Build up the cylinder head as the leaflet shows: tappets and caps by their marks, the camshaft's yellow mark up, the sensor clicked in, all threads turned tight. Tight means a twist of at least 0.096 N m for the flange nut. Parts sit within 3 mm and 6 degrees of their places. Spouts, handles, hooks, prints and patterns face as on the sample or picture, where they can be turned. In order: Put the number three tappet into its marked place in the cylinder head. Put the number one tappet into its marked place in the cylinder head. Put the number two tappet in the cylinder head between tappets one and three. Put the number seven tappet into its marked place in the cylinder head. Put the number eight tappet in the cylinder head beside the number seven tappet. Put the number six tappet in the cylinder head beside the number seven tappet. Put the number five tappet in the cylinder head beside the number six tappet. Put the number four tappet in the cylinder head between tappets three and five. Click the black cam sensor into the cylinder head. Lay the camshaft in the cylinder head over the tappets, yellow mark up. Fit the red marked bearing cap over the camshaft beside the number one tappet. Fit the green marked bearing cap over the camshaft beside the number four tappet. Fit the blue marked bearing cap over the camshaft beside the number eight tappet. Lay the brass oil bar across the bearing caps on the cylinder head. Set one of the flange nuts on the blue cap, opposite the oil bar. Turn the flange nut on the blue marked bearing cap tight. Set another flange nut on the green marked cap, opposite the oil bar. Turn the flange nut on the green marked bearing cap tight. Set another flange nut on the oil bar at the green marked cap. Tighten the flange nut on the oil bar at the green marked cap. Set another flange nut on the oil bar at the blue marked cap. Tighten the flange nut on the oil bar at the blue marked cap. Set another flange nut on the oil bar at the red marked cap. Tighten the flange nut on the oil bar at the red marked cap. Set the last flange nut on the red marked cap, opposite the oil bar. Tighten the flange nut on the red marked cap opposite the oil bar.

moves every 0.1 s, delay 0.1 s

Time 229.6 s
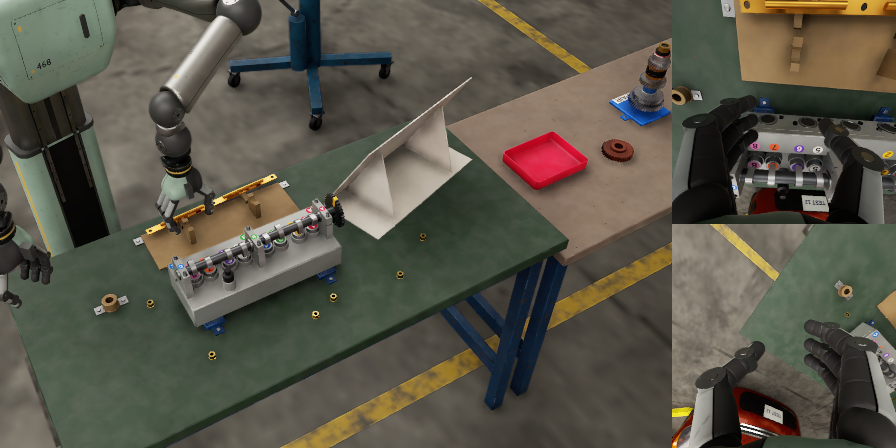C545 R351776483500600500528500596045t500468645i523531647m500531647r477531647e285693516 L411820575501600498581500558069t500550646i523463647m500463647r477463647e443718629

L500517537500450500500t500490500i500511500m500505500r500510500
L500519539500451500500t500491500i500505500m500505500r500505500
L500518540500450501500t500490500i500504500m500504500r500504500e518518541
L501520543500450501500t500489500e517518545
L500522545500452501500t500495500m500501500r500501500e515521548
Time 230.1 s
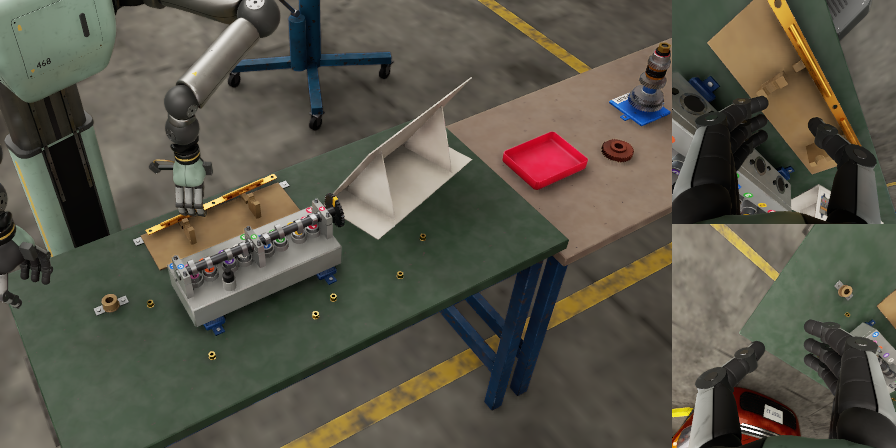C545 R351776483500600500528500596045t500468645i523531647m500531647r477531647e285692516 L412830597501600498501502600046t500537646i523474647m500473647r477474647e452729645

L500523541499460500500t500490497i500506498m500506498r500506498e512518546
L499523535500469500500t500497500i500500499m500501500r500501500
L499520523500481500500t500495500i500499500r500499500
L499517512500491500500t500490497i500503499m500504499r500503499
L499510505t500499500i500499500m500499500r500498500
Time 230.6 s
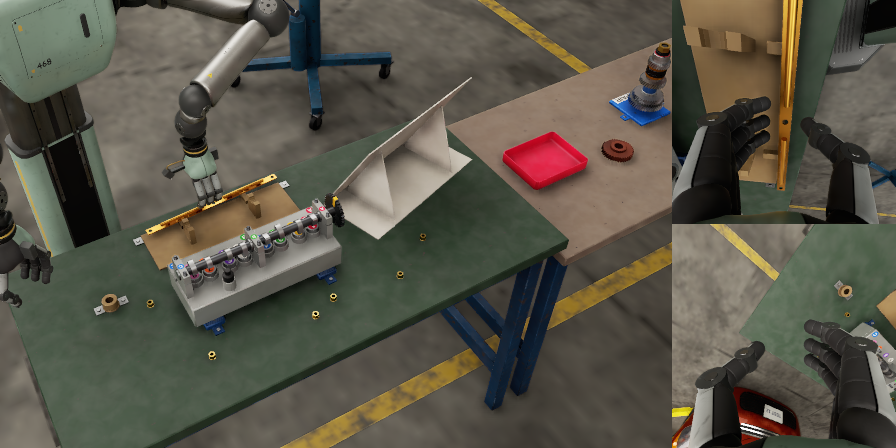C545 R351775483500600500528500596045t500468645i523531647m500531647r477531647e285693516 L413841615502600498446503584035t500528645i523476646m500476647r477476646e456739661

L499505502500499500500t500500501
Lt500503501i500497501
Lr500499501
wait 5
L498500500
hold
L498500500
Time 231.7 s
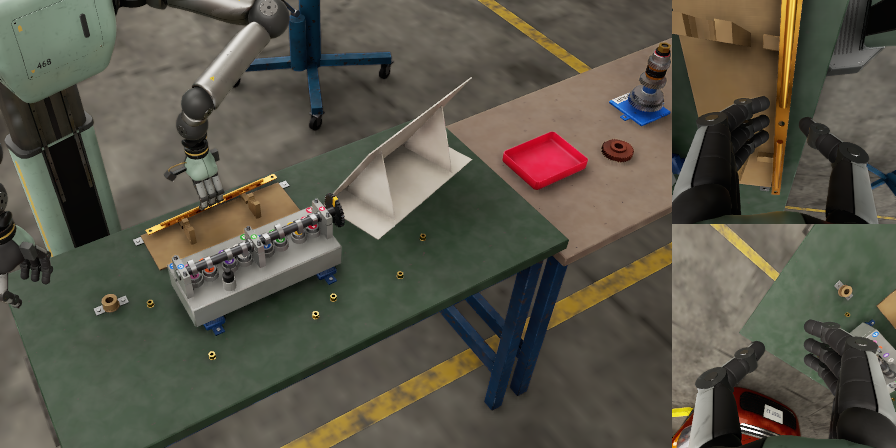C545 R351776483500600500528500596045t500468645i523531647m500531647r477531647e285693516 L413843616502600498445503583034t500527645i523475647m500475646r477475647e456741663

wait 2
L498507499t500497500i500503500m500503500r500503500
L499514497t500496499i500502499m500502499r500503499
L499516498500501500500t500484495i500509498m500508498r500509498
L499514498t500498500i500502500m500502500r500502500
L498509500t500493498i500504499m500503499r500504499
